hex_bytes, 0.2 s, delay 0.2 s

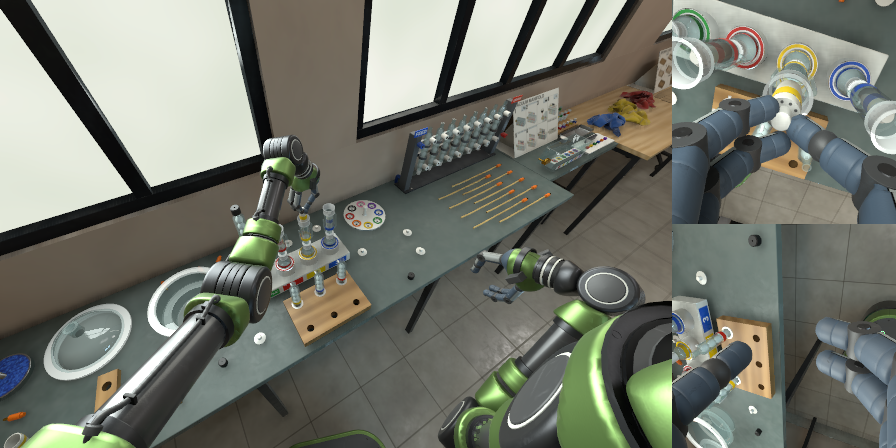R 358 584 350, -24 91 34, 52 41 -75, 41, tips 0 -29 145, 12 28 147, -12 28 147. L -101 606 622, -12 99 -2, 74 11 66, 0, tips 0 10 145, 12 -12 148, -12 -2 144. Base. Camera 1691, 0 74 67, 100 0 0

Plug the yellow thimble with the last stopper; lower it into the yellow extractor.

800800800800800800AD38008008008008008008008008007FF803815800800800FFF800800800800800800800800800800800800
